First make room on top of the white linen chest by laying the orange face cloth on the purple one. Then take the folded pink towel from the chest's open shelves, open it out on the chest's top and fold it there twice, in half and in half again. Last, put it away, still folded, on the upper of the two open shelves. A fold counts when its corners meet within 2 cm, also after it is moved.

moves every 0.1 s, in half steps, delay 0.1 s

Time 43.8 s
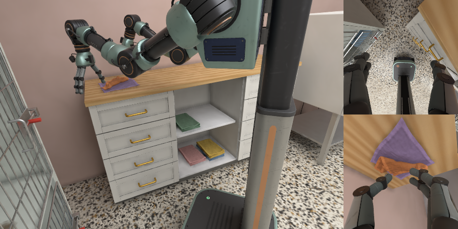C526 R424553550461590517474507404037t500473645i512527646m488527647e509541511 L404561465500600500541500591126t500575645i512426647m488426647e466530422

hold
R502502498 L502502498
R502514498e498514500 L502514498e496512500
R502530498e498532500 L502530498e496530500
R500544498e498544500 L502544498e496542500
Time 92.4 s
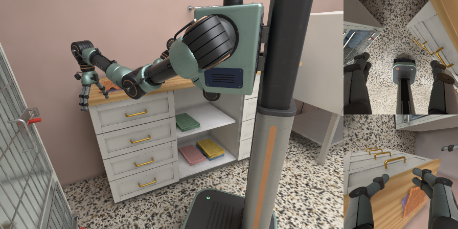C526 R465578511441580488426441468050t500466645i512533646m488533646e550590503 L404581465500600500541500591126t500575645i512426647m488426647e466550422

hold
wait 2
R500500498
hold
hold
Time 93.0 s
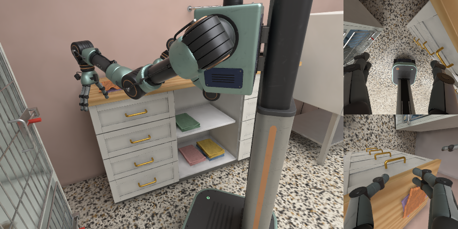C526 R464578511442580488426441468050t500466645i512533646m488533646e550590502 L404581465500600500541500591126t500575645i512426647m488426647e466550422

R504498498498502500500
R520500498488510496500
R540502501478518490500
R548504501476522485500
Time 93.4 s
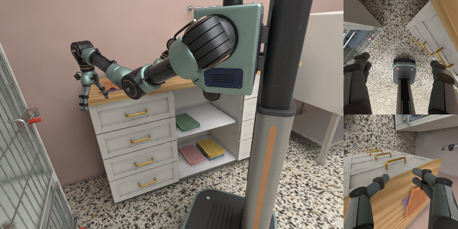C526 R468579511444581486421442478050t500466645i512533646m488533646e555589508 L404582465500600500541500591126t500575645i512426647m488426647e466550422

R548506501476522483500
R550506501480526482500
R550506503484528480500
R552508503486528480500
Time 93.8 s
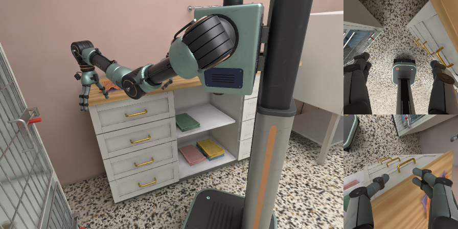C526 R478580512451585483414450499050t500466645i512533646m488533646e564586519 L404581465500600500541500591126t500575645i512426647m488426647e466550422

R554508507488530482500
R556510509490530482500
R556512511490530482500
R556512515490530482500
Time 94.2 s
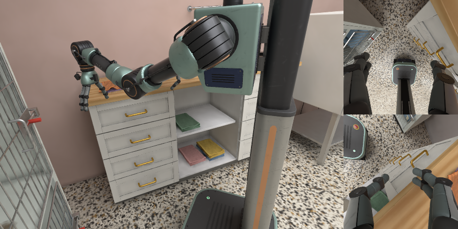C526 R489583514460590486410463522050t500466645i512533646m488533646e577578531 L404581465500600500541500591126t500575645i512426647m488426647e466550422

R556514517488530480500
R552516515491528476500
R548520515495526474500
R548522515497526474500
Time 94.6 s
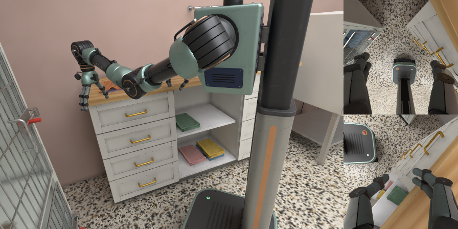C526 R502588518474596487413483546050t500466645i512533646m488533646e588564542 L404581465500600500541500591126t500575645i512426647m488426647e466550422

R548524515501526474500 L500498496
R548526513503524474500
R550530513505526474500
R550532517507526474500
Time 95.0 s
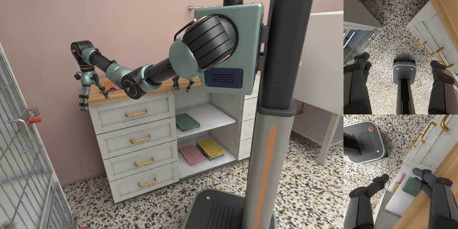C526 R513594522491599492422498563050t500466645i512533646m488533646e591563542 L404581465500600500541500591126t500575645i512426647m488426647e466550422

R552536517507526476500
R554542515510528478500
R556546515516528480500
R556550515522526485500
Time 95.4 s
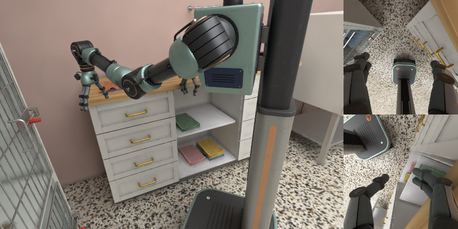C526 R522602526505600498435505576050t500466645i512533646m488533646e596565538 L404581465500600500541500591126t500575645i512426647m488426647e465550422

R556550517526524491500
R556552515528522501500
R554552515530520509500
R548548513530516515500
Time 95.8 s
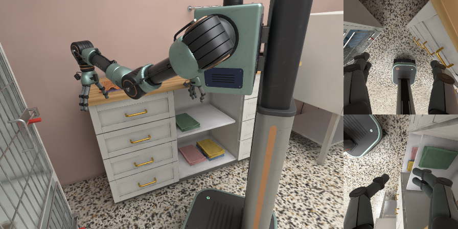C526 R534614530510598516449491586050t500466645i512533646m488533646e609562532 L404581465500600500541500591126t500575645i512426647m488426647e465550422

R544546511528512521500
R540542509527508525500
R536540509525506527500
R532534507521506526500
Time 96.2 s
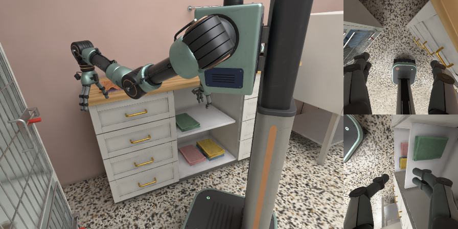C526 R543624533497594535460467586050t500466645i512533646m488533646e622552527 L404581465500600500541500591126t500575645i512426647m488426647e465550422

R526526505519502524500
R516516502514500518500
R508506500508500512500
R504502500504500506500
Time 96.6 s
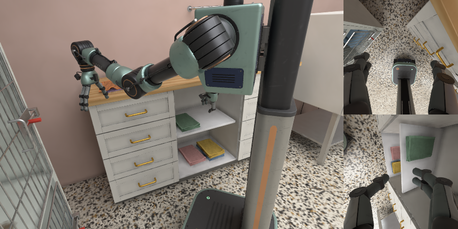C526 R547629534484587546468451581050t500466645i512533646m488533646e630548520 L404581465500600500541500591126t500575645i512426647m488426647e465550422

hold
hold
hold
L502500498
R500506498e500508502 L502508498e500508500
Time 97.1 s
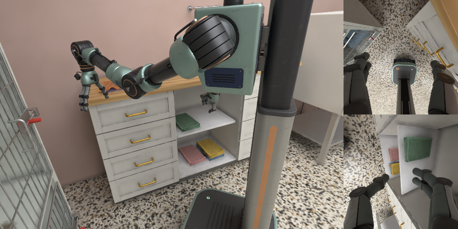C526 R548630535482587547469450581050t500466645i512533646m488533646e630548520 L404582465500600500541500591126t500575645i512426647m488426647e465550422

R500518498e500520502 L502518498e500520500
R500528498e500532502 L500528496e498530500
R500536498e500540498 L500536498e498538500
R500544498e502548488 L500544498e500542500
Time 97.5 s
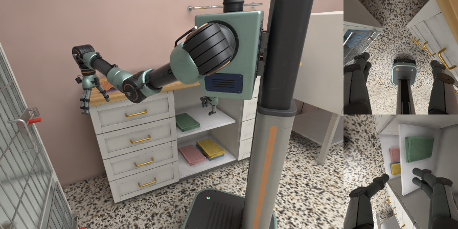C526 R547637535482587547469450581050t500466645i512533646m488533646e630554519 L404589465500600500541500591126t500575645i512426647m488426647e465556422

R502550498e504556478 L502550498e502546498
R502548498e504552482 L502548496e502544498
R500540498e500542498 L502540496e500542500
R500536498e498538506 L500536498e498540500
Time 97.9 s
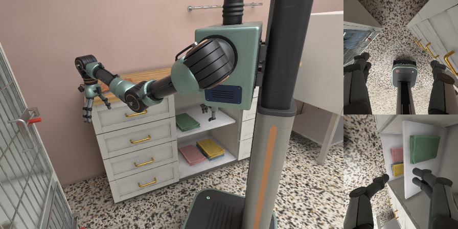C526 R547647535482587547469450581050t500466645i512533646m488533646e631565516 L404599465500600500541500591126t500575645i512426647m488426647e466565422

R500538498e500540504 L500538498e498540500
R500540498e500542498 L502540498e500540500
R500538498e500540500 L502538496e500540500
R502540498e500542500 L502540498e500540500
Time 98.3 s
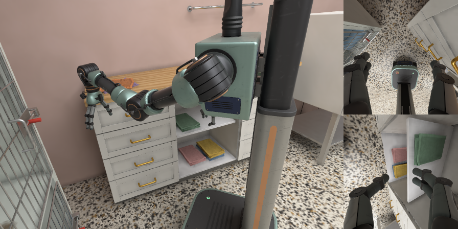C526 R547655535482587547469450581050t500466645i512533646m488533646e631574516 L404607465500600500541500591126t500575645i512426647m488426647e466574422

R502538498e500538504 L500538498e498540500
R500540498e500542502 L500540498e498540500
R500540498e500544500 L500540498e500542500
R500540498e500542500 L502540498e500542500
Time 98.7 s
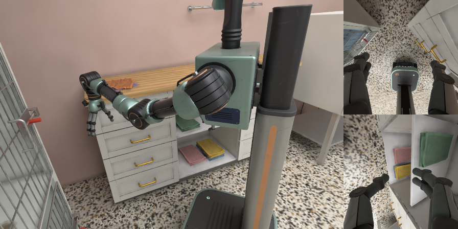C526 R547664535482587547469450581050t500466645i512533646m488533646e631583516 L404616465500600500541500591126t500575645i512426647m488426647e466584422

R500540498e500540502 L502538498e500542500
R500540498e500542500 L502540498e500542500
R500538498e500540504 L500538498e498540500
R502540498e500542502 L500542498e498542500
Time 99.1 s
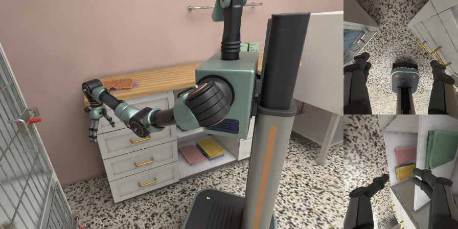C526 R547675534482587547469450581050t500466645i512533646m488533646e631593516 L404627465500600500541500591126t500575645i512426647m488426647e466593422

R502542498e500544498 L500542498e500542500
R500542500e500544500 L500542498e500544500
R500536500e498536510 L502536496e498540500
R500528498e496526522 L502528498e498536500
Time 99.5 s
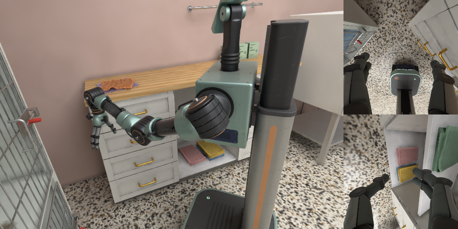C526 R548684535482587547469450581050t500466645i512533646m488533646e631601517 L404636465500600500541500591126t500575645i512426647m488426647e466602422

R500520498e496518522 L500520498e498528500
R500508498e498510512 L500508498
Re500502500
hold
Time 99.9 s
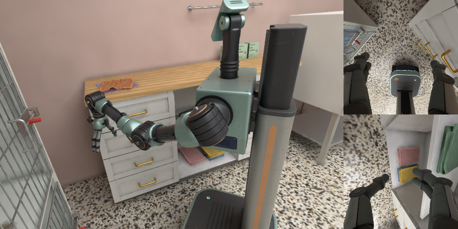C526 R547685534482587547469450581050t500466645i512533646m488533646e630604520 L404637465500600500541500591126t500575645i512426647m488426647e465606422

R502500500
hold
hold
R500502498 L500502498
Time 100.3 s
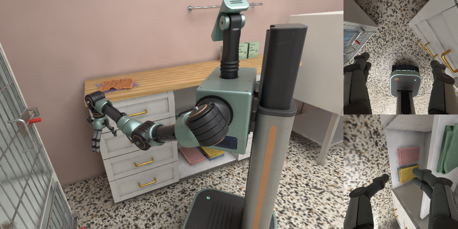C526 R548686535482587547469450581050t500466645i512533646m488533646e630604520 L404638465500600500541500591126t500575645i512426647m488426647e465606422

R500508498e500512496 L500508498e500510500
R500518498e500520504 L502520498e500520500
R500528498e498528506 L502530498e500532500
R500538498e500540498 L500538500e500538500
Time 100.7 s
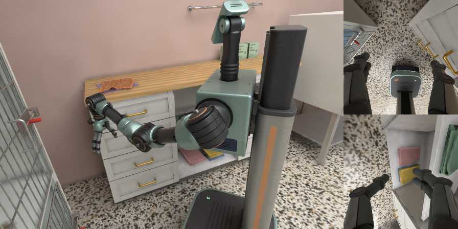C526 R547690534482587547469450581050t500466645i512533646m488533646e630608520 L404642465500600500541500591126t500575645i512426647m488426647e465610422

R500546498e502550490 L500544498e500544500
R500554500e504558478 L500552498e502548498
R500552500e504554480 L502552498e502546498
R502540498e500542496 L502542498e500542500
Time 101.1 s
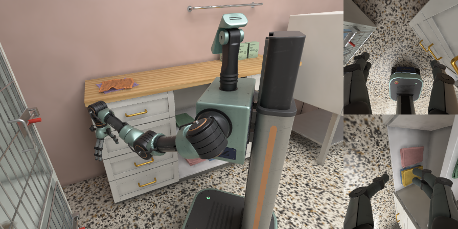C526 R548702535482587547469450581050t500466645i512533646m488533646e631620516 L404654465500600500541500591126t500575645i512426647m488426647e466620422

R500536498e500538504 L502536498e500540500
R500540498e500542500 L500538498e500540500
R500542500e500544498 L500542498e500540500
R500540500e500540502 L500540498e500542500
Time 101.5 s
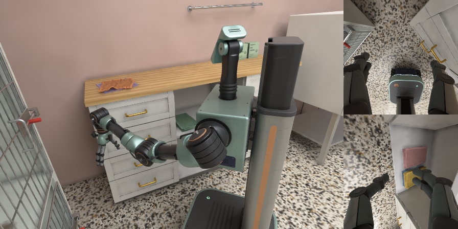C526 R548711535482587547469450581050t500466645i512533646m488533646e631629516 L404663465500600500541500591126t500575645i512426647m488426647e466629422

R500538498e500540500 L500540498e500540500
R502538498e500540502 L500538498e500540500
R500538498e500540500 L502538498e500540500
R500540498e500542498 L502538498e500542500
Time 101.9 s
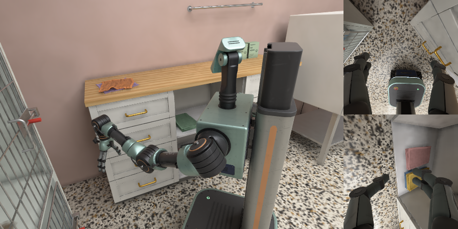C526 R548719534482587547469450581050t500466645i512533646m488533646e631638516 L404671465500600500541500591126t500575645i512426647m488426647e466638422

R500540500e500542500 L502540500e500542500
R500540500e500540502 L500540500e500542500
R500538500e500540504 L500540498e498542500
R500538498e500540502 L500540498e500542500
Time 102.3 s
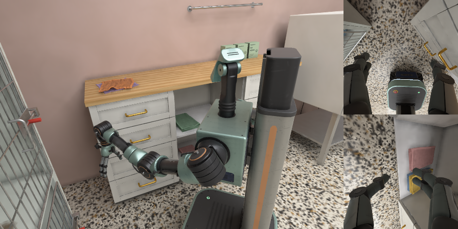C526 R547729535482587547469450581050t500466645i512533646m488533646e631647516 L404681465500600500541500591126t500575645i512426647m488426647e466647422

R500542498e500542498 L500542498e500542500
R502542500e500542500 L500540498e500542500
R500538500e500540504 L500538498e500540500
R500534498e498536510 L502536498e500540500
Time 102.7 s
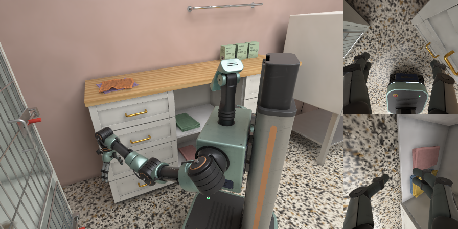C526 R547738534482587547469450581050t500466645i512533646m488533646e631656516 L404690465500600500541500591126t500575645i512426647m488426647e466656422

R500528498e495526524 L502528498e498538502
R500520500e496516522 L500518500e498526502
R500508500e498508508
hold
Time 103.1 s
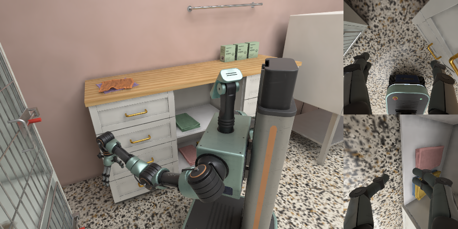C526 R547742534482587547469450581050t500466645i512533646m488533646e630660520 L404694465500600500541500591126t500575645i512426647m488426647e465662422

hold
hold
hold
R500504508
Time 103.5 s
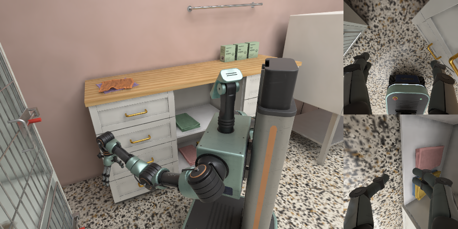C526 R548742535482587547469450581050t500466645i512533646m488533646e630660520 L404694465500600500541500591126t500575645i512426647m488426647e465662422

R498510522498500498500
R495520542496500496500
R495528560496500494500
R492534578496502492500
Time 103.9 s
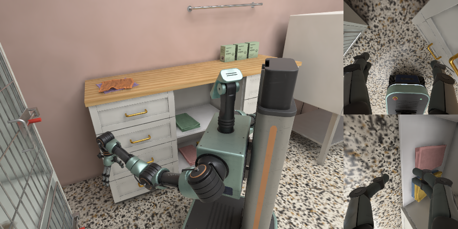C526 R546747545485588544468453582050t500466645i512533646m488533646e624656531 L404694465500600500541500591126t500575645i512426647m488426647e465662422

R490536584494502492500
R490536582494502494500
R492530568496500494500
R495522548498500496500
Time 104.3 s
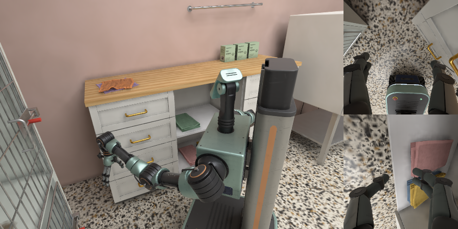C526 R545754560490591541466458584050t500466645i512533646m488533646e617658537 L404694465500600500541500591126t500575645i512426647m488426647e465662422

R497512528498500498500
R500504512
hold
hold
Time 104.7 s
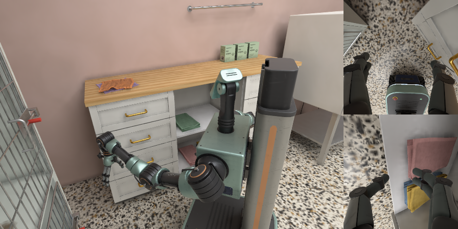C526 R544756564491591540466459585050t500466645i512533646m488533646e616660537 L404694465500600500541500591126t500575645i512426647m488426647e465662422

hold
R496498512502502498500
R489498526504502496500
R479502550508504494500
R470510569510504492500
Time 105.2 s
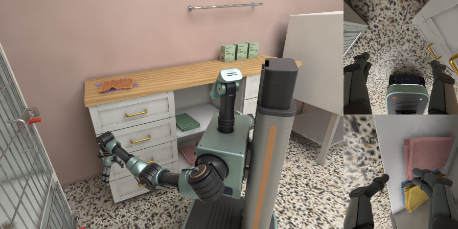C526 R541757572495590544466457584050t500466645i512533646m488533646e614666534 L404694465500600500541500591126t500575645i512426647m488426647e465662422

R464522581510504490500
R464532583508504490500
R470536567502504490500
R477538553496504492500
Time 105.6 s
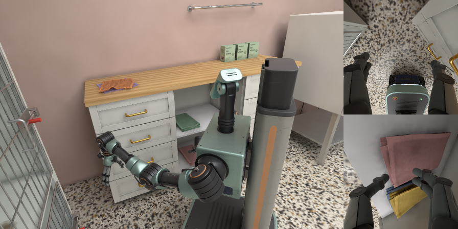C526 R535763587502588547466457583050t500466645i512533646m488533646e601684528 L404694465500600500541500591126t500575645i512426647m488426647e465662422

R485532536490502494500
R492528522486502494500
R496528514482502494500
R496528512480502494500
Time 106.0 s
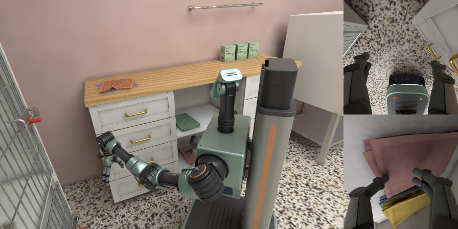C526 R532771592508592537465467588050t500466645i512533646m488533646e589689528 L404694465500600500541500591126t500575645i512426647m488426647e465662422

R498522508484502494500
R498516506490502496500
hold
R500508500498500500500t500499501
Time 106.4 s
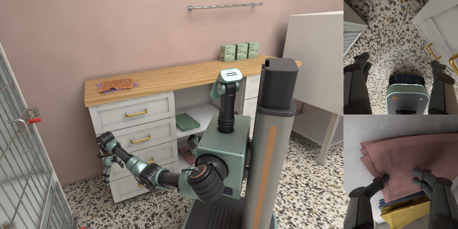C526 R532774594511595529465477591049t500467645i512533646m488533646e582690529 L404694465500600500541500591126t500575645i512426647m488426647e465662422

hold
hold
Rt500503501i500496500m500496500
Rt500504501i500495500m500495500
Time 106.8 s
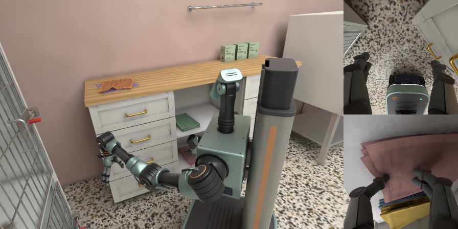C526 R532774594512595527464478591046t500468645i512531646m488532647e582690530 L404694465500600500541500591126t500575645i512426647m488426647e465662422

Rm500495500
Rt500504500i500495500m500495500
Rt500504500i500495500m500495500
Rt500504500i500495500m500495500
